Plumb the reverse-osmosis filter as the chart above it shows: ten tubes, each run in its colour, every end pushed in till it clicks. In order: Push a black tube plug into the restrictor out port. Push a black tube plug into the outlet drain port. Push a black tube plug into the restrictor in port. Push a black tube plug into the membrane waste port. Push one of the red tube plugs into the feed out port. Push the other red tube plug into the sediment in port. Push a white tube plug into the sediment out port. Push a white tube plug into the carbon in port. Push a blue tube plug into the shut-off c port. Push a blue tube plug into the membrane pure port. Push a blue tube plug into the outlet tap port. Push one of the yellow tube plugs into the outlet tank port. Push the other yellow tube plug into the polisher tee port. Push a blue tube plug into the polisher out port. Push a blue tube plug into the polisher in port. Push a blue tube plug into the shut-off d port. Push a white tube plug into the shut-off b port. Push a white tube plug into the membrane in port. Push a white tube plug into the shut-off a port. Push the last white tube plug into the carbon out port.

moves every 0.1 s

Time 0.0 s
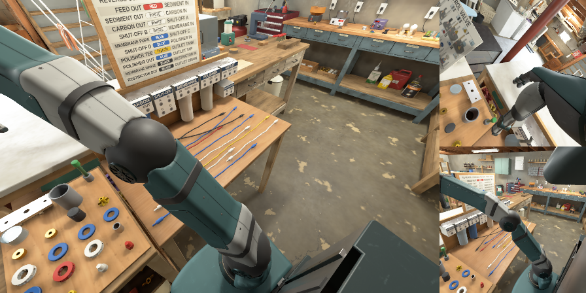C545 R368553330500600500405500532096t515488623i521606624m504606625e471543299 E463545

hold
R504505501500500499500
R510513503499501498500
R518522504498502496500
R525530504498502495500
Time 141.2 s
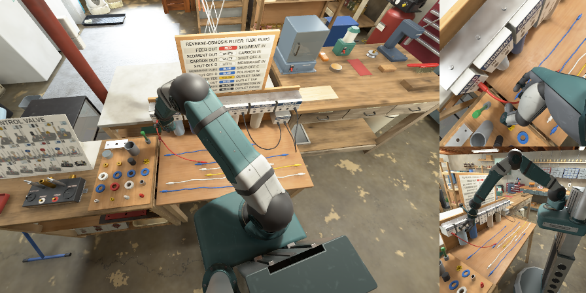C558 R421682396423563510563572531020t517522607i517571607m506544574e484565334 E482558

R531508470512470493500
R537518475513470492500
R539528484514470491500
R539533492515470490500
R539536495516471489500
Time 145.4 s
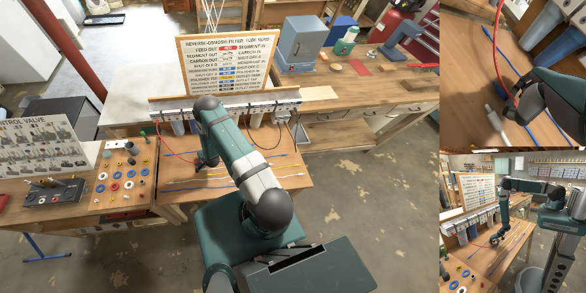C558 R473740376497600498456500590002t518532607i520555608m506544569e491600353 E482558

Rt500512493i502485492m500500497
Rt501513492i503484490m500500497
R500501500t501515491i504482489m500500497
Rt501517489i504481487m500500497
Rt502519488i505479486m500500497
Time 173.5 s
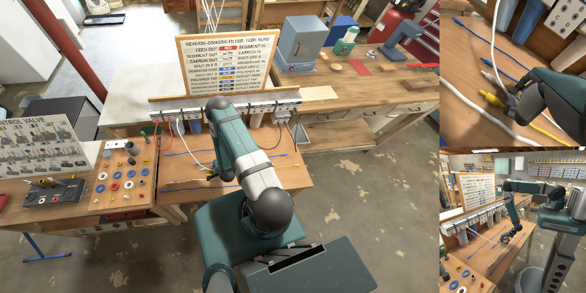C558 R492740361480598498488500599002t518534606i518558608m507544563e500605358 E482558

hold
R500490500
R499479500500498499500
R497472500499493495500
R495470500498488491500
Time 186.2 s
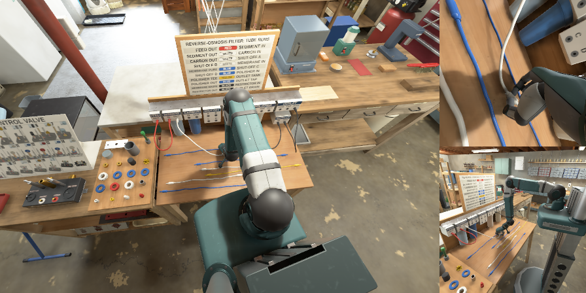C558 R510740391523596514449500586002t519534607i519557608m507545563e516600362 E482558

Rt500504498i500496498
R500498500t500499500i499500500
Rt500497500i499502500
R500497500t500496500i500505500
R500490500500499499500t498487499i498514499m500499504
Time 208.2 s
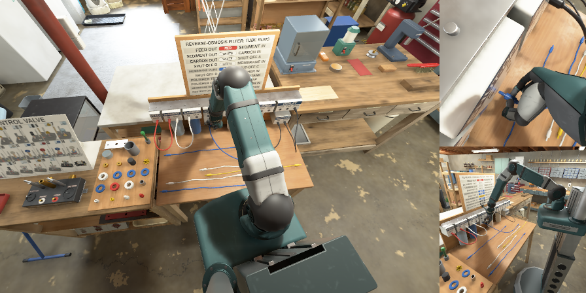C558 R484704419435573521576565509004t518531606i519554608m506545561e510575354 E482558

R499500508
R499500507
R500500505
Rt500505498i503488492m500500501
Rt500507496i503487490
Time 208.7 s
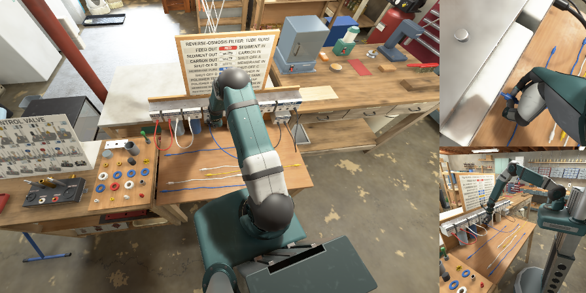C558 R484704422435573521576565509004t518531606i519554608m506545562e510577355 E482558

Rt501509495i504485489
Rt501511494i504483487
Rt501512493i504482486
Rt501513492i505481484
R499500504
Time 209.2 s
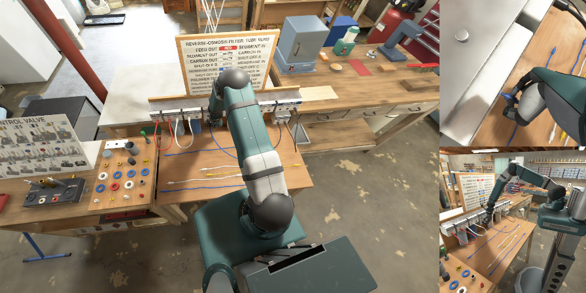C558 R484704422435573521576565510003t518532607i519555608m506545562e510577355 E482558

R499499507
R499498509i504481485
R498498508
R498498510
R498498512
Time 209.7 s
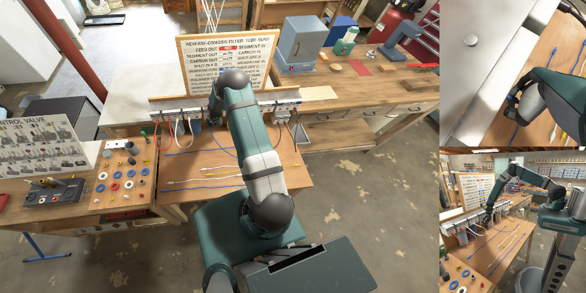C558 R483704424435573521576565509002t516533607i519555609m506545562e510578356 E482558

R497497512
R496497513t504514491i504482487
R497497512
R497498509
hold
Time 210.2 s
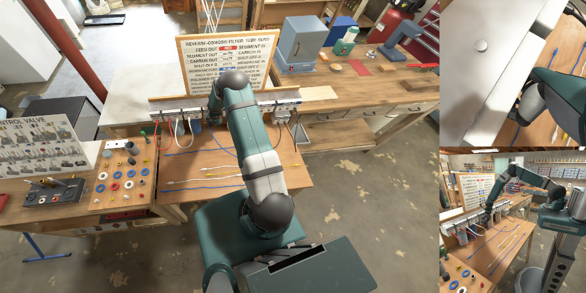C558 R483704426435573521576565509002t515534606i518555609m506545562e510578356 E482558

hold
R498498506t503510494i503486491
R499498504t501503499i501496498
R499498503t500499500i500501500
R500499501t500496502i500503500
R501499499t500494501i499506499
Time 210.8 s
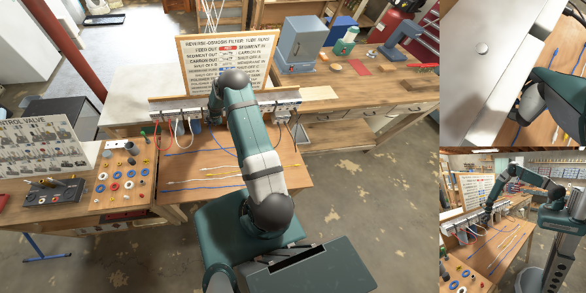C558 R483703425435573522575565509004t515532607i518557610m506545562e510578355 E482558

R502497496t500488499i498516498m500499505
R507491492500501500500t501490499i498513498m500498507
R513485489500502500500t501496499i499507499m500499508
R517481481500500500500t502501500m500499507
R518478473501496499500m500500505
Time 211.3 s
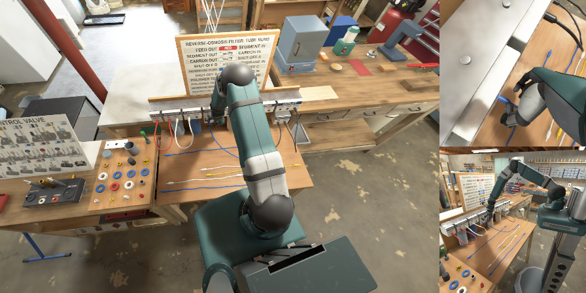C558 R488698420435573523576565509020t516522607i517571608m506544571e513570352 E482558

R517478468503488497500
R516478466506481495500
R520479463508475493500
R527482460509472491500
R540493464509472489500
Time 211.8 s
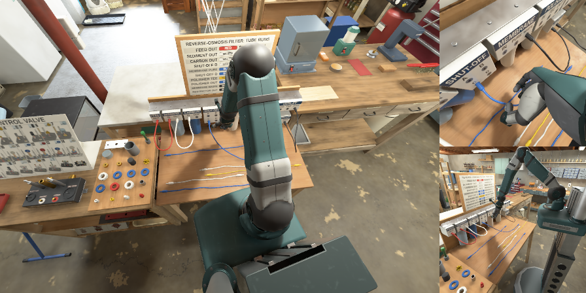C558 R499687401437577509573554542019t517524607i517570608m506544574e520554342 E482558

R550506472510473487500
R555518482510474485500
R557525488509475483500
R558528491508476481500
R559529491508477480500
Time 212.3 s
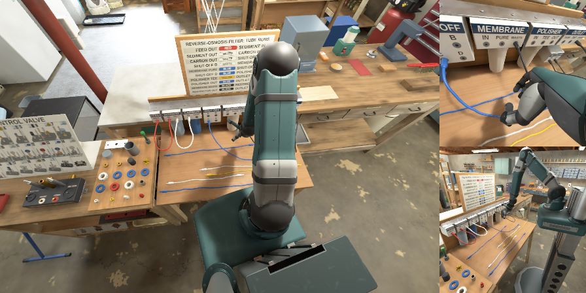C558 R526696391460591499556526579019t517524607i517570608m506544574e534556346 E482558

R559528491507477478500
R559528491506477477500
R558529491505478475500
R557529491503479475500
R556529490501480474500
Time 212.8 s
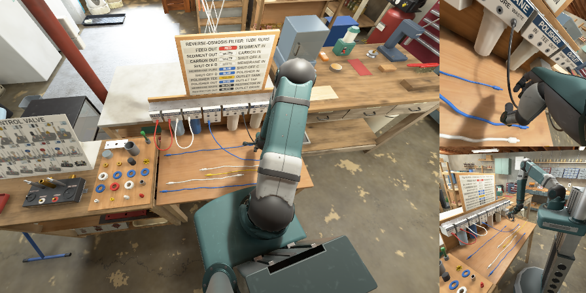C558 R557711387500600499525501597019t517524607i517570608m506544574e551570352 E482558

R554527491501481474500
R548525491500483476500
R541522492499485478500
R534518494498488481500
R529515494498491485500
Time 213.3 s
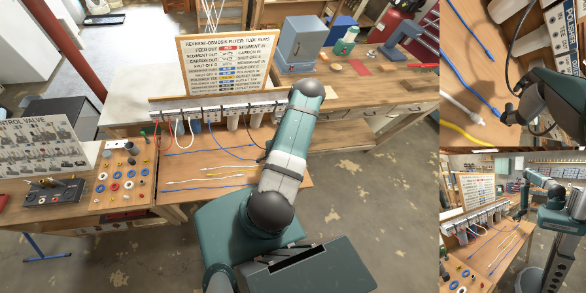C558 R581723383539592504495498600019t517524607i517570608m506544574e566586354 E482558

R523511496499495490500
R518508497499499495500
R511505498
R506502499500501499500
hold
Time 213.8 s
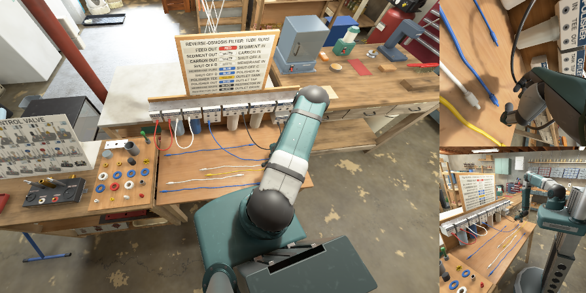C558 R589727382547588504492500600019t517524607i517570608m506544574e570591353 E482558

hold
hold
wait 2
R501510500t500504500i500495500
R502521501500499499500
R503528501i500495500
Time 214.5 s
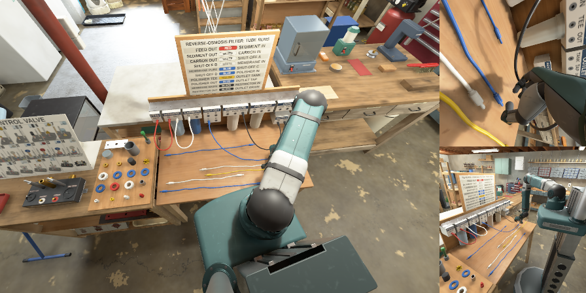C558 R589732382548587504491500600014t517527607i517566608m506544574e571595354 E482558

R503528502500499499500t501502500i501495500
R501524501t501502500i501495500
R500518500t500498500i501495500
R500510500t499497500i500495500
R500503500i500495500
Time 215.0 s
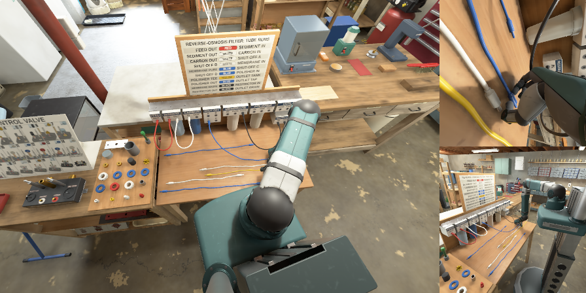C558 R590741383549587505491500600010t517526606i518560607m506544574e572605355 E482558

R499501499500500500500i500496501
Ri501495501
Ri501495500
Ri500495500
Ri500495500
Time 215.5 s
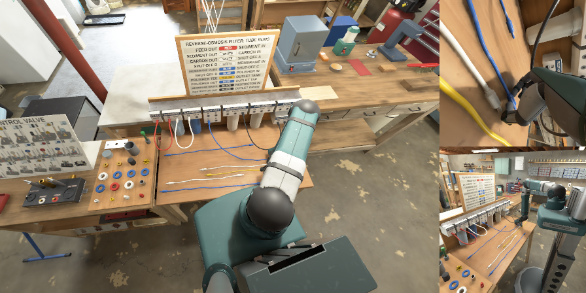C558 R590741383549587505491500600008t517525607i519553607m506544574e572605355 E482558

Ri500496500
Ri500496500
Rt501508497i501495497m500500499
Rt502516494i503489492m500500497
Rt503521491i504484488
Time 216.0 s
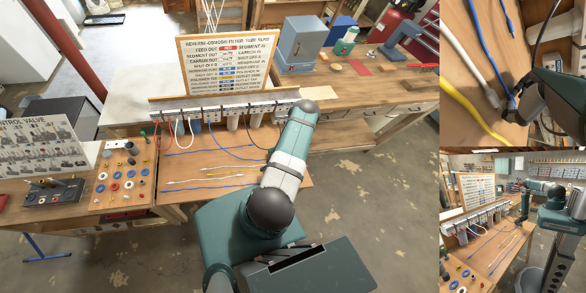C558 R590741383549587505491500600005t517529607i519553608m506544572e572605355 E482558

Rt502520490m500500497
Rt502519489i504480486m500500497
Rt502519489m500500497
Ri505479485m500500497
hold
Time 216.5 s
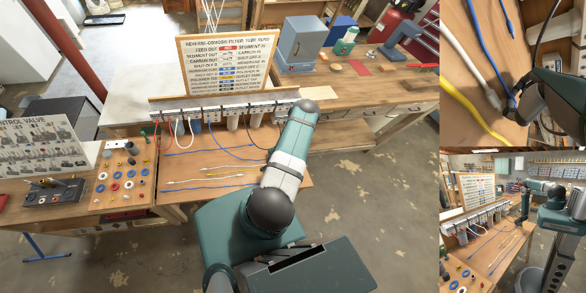C558 R590741383549587505491500600002t517532608i519554609m506544568e572605355 E482558

Rt502519488m500500497
hold
hold
R501492501i505478484m500501498
R500480501499499499500
R496467500495494497500t502517489i505479485m500501498
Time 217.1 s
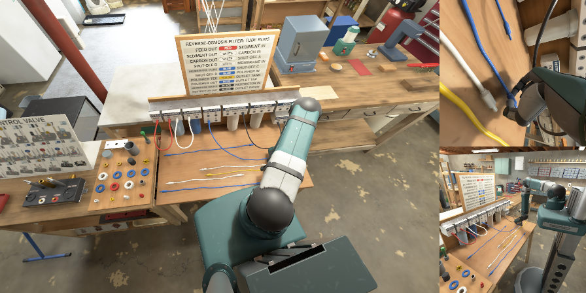C558 R590737383549587505490500600002t517532608i519554610m506545564e571601354 E482558

R489458498492489496500t502513492i504482488m500501498
R481450497489485494500t501509494i503485491
R475446497487481494500t501511492i503483489
R471442497486479493500t501514491i504482487
R470440496486477493500t501515490i504480486
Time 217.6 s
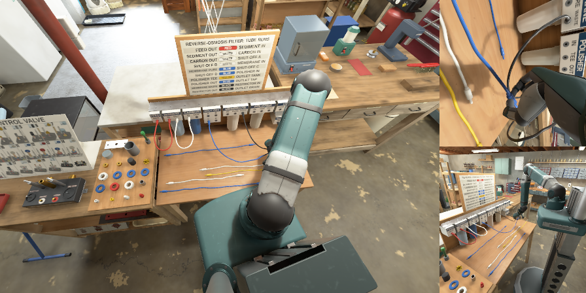C558 R580712382557582504464521591003t518532608i519554610m506546562e561573350 E482558

R467441498486476493500t502517489i504479484
R463445502486474493500t502519488i505477483
R456454509487472494500
R450465516488470494500
R445479524488468494500
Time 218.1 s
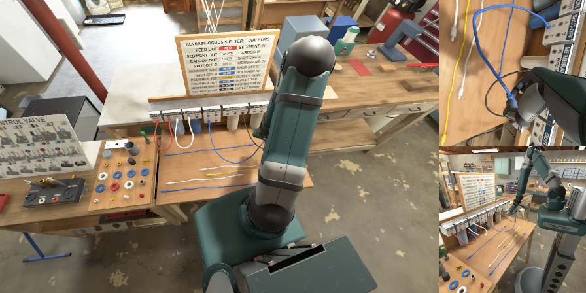C558 R560687385563576515432544558003t517532608i519554610m506545562e543548337 E482558

R444490529489468493500
R443498532489468494500
R445501535490470494500
R451506539491473494500
R461509542492476495500
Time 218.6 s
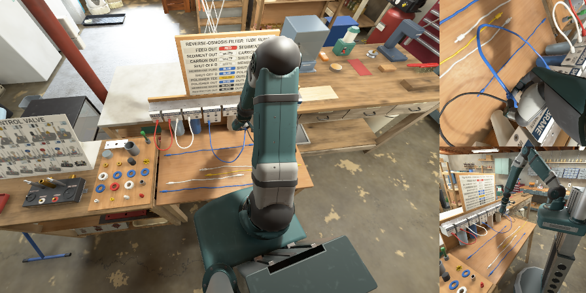C558 R534685402558574534420560507003t517532608i519554610m506545562e529552342 E482558

R473513543492480495500
R483514540494485496500
R490512532497492498500
R494508523499497499500
R497504512
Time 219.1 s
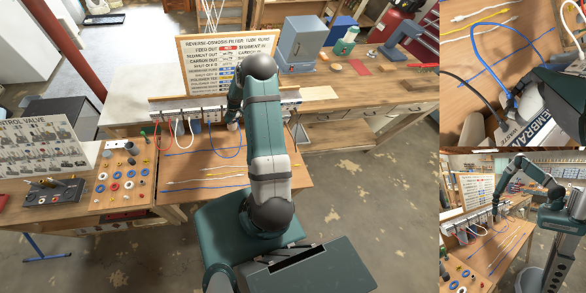C558 R526691421554574540424563484003t517532608i519554610m506545562e524565351 E482558

R499502506t502517489i505479484
Rt502513491i504482487
Rt501509494i503485491
Ri503486491
hold
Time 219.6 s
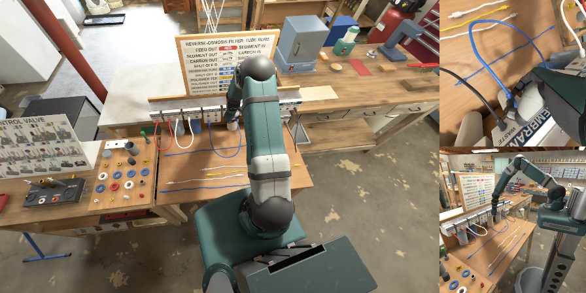C558 R525691422554574540424564484003t518532608i519554610m506545562e524566352 E482558

hold
R500501505
R499502510
R499502511
R498501509501500500500
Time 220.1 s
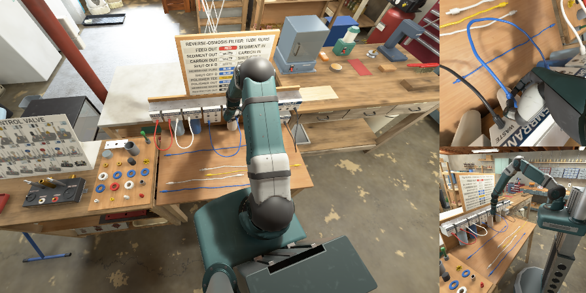C558 R525692425554574540424564484003t518532608i518554610m506545562e524569353 E482558

R499500507
R499500506
R500500506i503485490m500500501
R500500504
Rt500512493i504483489
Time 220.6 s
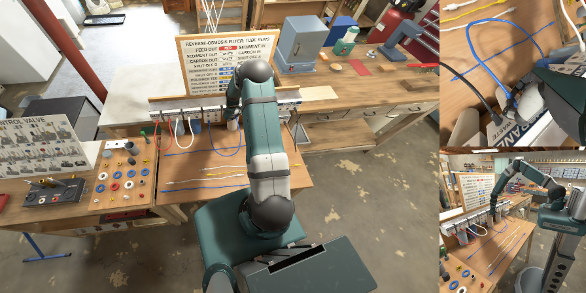C558 R525692428554574540424564484003t519532608i519554610m506545563e524570355 E482558

Rt500514491i504482487
Rt500515490i504480486
Rt501516490i505480485
Rt501518488i505478483
Rt501519487
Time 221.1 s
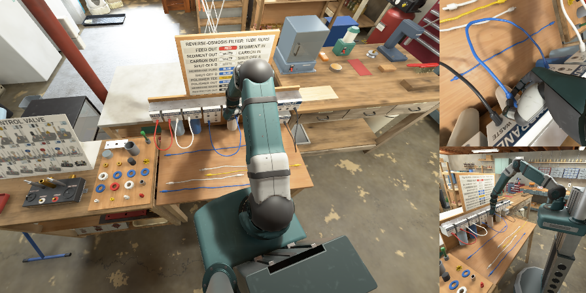C558 R525692428554574541424564484003t518532608i519554610m506545563e524570355 E482558

Ri505478482
R500500502501499500500
R500500503505496500500
R500500503508493499500
R500500503509492499500
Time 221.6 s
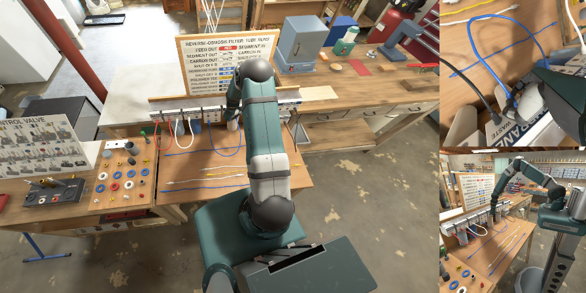C558 R525692428552571548426565484003t519532608i519554610m506546563e524569354 E482558

R499499503508493499500
hold
hold
R499499504501500500500
hold
